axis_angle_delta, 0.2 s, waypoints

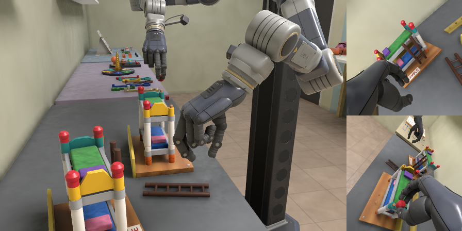R 397 -6 241, 0 0 -100, 40 91 0, 15, tips 15 32 124, 23 62 125, 6 62 125, -10 42 58, -22 41 53. L 524 462 185, 0 0 -100, -96 29 0, 25, tips 15 -27 124, 23 -67 126, 7 -67 125, -10 -40 66, -21 -39 59. Base. Camera 796 898 426, -42 -85 -32, -90 44 -1

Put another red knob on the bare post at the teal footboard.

right position: 0.4 0.9 -0.6; rotation: 0.36 -0.65 -0.67 0.4; gripper: 0.1; thumb: 0.1 0.5 -0.1; index: 0.0 -0.2 0.0; middle: 0.0 -0.3 -0.1; ring: 0.0 0.0 0.0; little: 0.1 -0.1 0.1
left position: 0.0 0.0 0.0; rotation: 0.16 -0.13 -0.98 0.7; gripper: 2.5; thumb: 0.0 0.1 0.0; index: 0.1 -0.1 0.0; ring: 0.0 0.0 0.0; little: 0.0 0.0 0.0
base: 0.0 0.0 0.0
